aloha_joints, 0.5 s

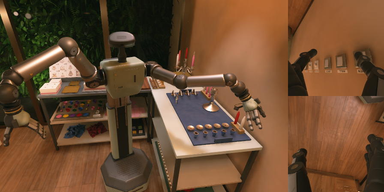R joints 148 17 121 83 40 60 67, 439 -632 361, 0 0 -100, 0 100 0, 126, tips 0 -75 145, 23 74 147, 0 74 147, -23 74 147. L joints 90 2 63 42 60 -26 173, 818 561 324, 62 35 -70, -38 92 13, 83, tips 0 51 145, 23 -103 129, 0 -50 147, -23 -103 129. Torso joints 782. Base. Camera 1221 -414 914, -78 40 -48, 45 89 1
[1.572, 0.027, 1.092, 0.734, 1.049, -0.455, 3.015, 0.66, 0.000, 0.051, 0.145, 0.023, -0.103, 0.129, 0.000, -0.050, 0.147, -0.023, -0.103, 0.129, 2.590, 0.294, 2.114, 1.456, 0.697, 1.044, 1.177, 1.00, 0.000, -0.075, 0.145, 0.023, 0.074, 0.147, 0.000, 0.074, 0.147, -0.023, 0.074, 0.147, 0.782, 0.000, 0.000, 0.000]

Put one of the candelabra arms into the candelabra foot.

[1.619, 0.017, 1.214, 0.735, 1.043, -0.352, 3.016, 0.66, 0.000, 0.051, 0.146, 0.023, -0.103, 0.129, 0.000, -0.050, 0.147, -0.023, -0.103, 0.129, 2.590, 0.294, 2.114, 1.456, 0.697, 1.044, 1.177, 1.00, 0.000, -0.075, 0.145, 0.023, 0.074, 0.147, 0.000, 0.074, 0.147, -0.023, 0.074, 0.147, 0.782, 0.000, 0.000, 0.000]
